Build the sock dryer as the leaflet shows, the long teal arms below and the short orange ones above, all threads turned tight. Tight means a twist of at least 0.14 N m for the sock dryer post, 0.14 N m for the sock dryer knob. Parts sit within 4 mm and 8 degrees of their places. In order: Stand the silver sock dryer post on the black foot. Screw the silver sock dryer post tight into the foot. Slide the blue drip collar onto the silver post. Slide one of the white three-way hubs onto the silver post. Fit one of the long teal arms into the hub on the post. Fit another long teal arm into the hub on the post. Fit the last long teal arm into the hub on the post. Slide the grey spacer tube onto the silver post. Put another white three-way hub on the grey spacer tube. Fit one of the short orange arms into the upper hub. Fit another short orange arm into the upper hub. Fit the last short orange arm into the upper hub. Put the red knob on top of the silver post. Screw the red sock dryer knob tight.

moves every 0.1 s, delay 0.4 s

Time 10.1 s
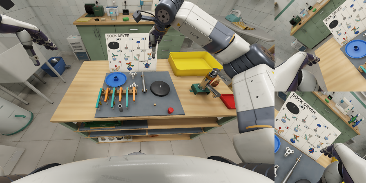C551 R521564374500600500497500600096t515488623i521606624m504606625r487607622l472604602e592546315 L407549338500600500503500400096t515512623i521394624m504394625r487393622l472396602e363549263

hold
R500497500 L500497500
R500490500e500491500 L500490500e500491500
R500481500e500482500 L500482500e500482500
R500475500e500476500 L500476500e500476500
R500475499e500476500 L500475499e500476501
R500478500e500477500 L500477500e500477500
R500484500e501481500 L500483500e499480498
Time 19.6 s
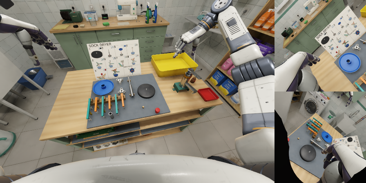C551 R568571375500600500402500481072t515488623i516604624m505546586r490542586l477544591e601553310 L407549338500600500503500400096t515512623i521394624m504394625r487393622l472396602e363549263

Rl501501499 L511510504500506499500t500489501i500512501m500512500r500512500l500509505
Rr500500498 L521520509500511498500t500487501i500513501m500512500r500512500
Rr500500498 L532531514500516497500t500488500i500511500m500512500r500512500l501507503
L541538518499520496500t500488500i500511500m500512500r500512500l501509503
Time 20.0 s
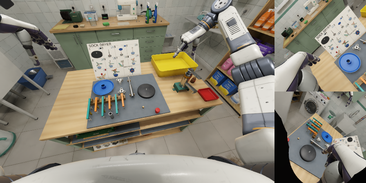C551 R568571375500600500402500481072t515488623i515606624m506544575r490540570l478538561e601553310 L407549338500600500503500400096t515512623i521395624m504394625r487393622l472396602e363549263

L545542519499523496500t500488500i500510500m500512500r500512500l500510502
L547544520499524495500t500494500m500507500r500506500l500509501
L547545520499524495500t500491500i500504500m500502500r500505500l500507500
L547544520498524495500t500499500i500503500m500503500r500503500l500502500e517520528
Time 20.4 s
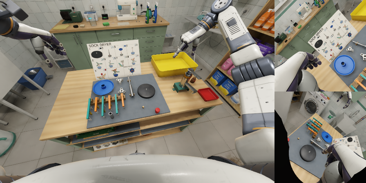C551 R568571375500600500402500481072t515488623i515606624m506544574r490540567l479539560e601553310 L418559342503600499485500401069t515495625i521412626m504411625r488411622l472407608e365553267

L548544520498524496500t500497500i500504500m500504500r500504500l500503500
L548544521498524496500t500490498i500507499m500504499
L548545521498524496500t500498500i500502500m500502500
L548546521497524496500
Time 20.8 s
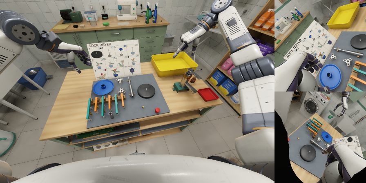C551 R568571375500600500402500481072t515488623i515606624m506544574r490540567l479539560e601553310 L437576350508600495453499412049t515484625i521420626m504420625r488420622l473419609e370561277

L548544521497524497500i500498500
L548544520497524498500
L549544520497524498500
L547545520497523498500
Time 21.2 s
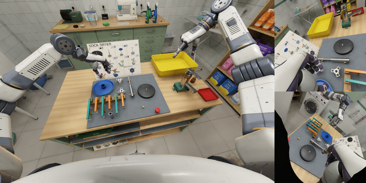C551 R568571375500600500402500481072t515488623i515606624m506544574r490540567l479539560e601553310 L457595358511599488426500433040t515480624i521425625m504424625r488423622l473421609e383571292

L543544518497521498500
L531541513498515499500
L517535507499509500500e532506509
L505525503
